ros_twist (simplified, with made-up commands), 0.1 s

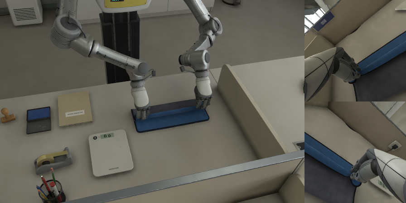R 610 -17 54, -1 0 -100, 100 0 -1, 0, tips 17 40 136, 25 55 136, 6 55 135, -11 51 132. L 608 261 56, -1 0 -100, -100 -1 1, 0, tips 17 -40 135, 25 -55 136, 6 -56 136, -11 -51 132. Camera 1498 -243 1101, -66 20 -72, 25 97 4

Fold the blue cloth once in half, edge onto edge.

right_twist: {linear: {x: 0.054, y: -0.003, z: -0.044}, angular: {x: 0.00, y: 0.00, z: 0.00}}
right_gripper: {position: 0.001}
right_thumb: {thumb_x: 0.000, thumb_y: 0.000, thumb_z: 0.000}
right_index: {index_x: 0.000, index_y: 0.000, index_z: 0.000}
right_middle: {middle_x: 0.000, middle_y: 0.000, middle_z: 0.000}
right_ring: {ring_x: 0.000, ring_y: 0.000, ring_z: 0.000}
left_twist: {linear: {x: 0.055, y: 0.002, z: -0.050}, angular: {x: 0.00, y: 0.00, z: 0.00}}
left_gripper: {position: 0.000}
left_thumb: {thumb_x: 0.000, thumb_y: 0.000, thumb_z: 0.000}
left_index: {index_x: 0.000, index_y: 0.000, index_z: 0.000}
left_middle: {middle_x: 0.000, middle_y: 0.000, middle_z: 0.000}
left_ring: {ring_x: 0.000, ring_y: 0.000, ring_z: 0.000}
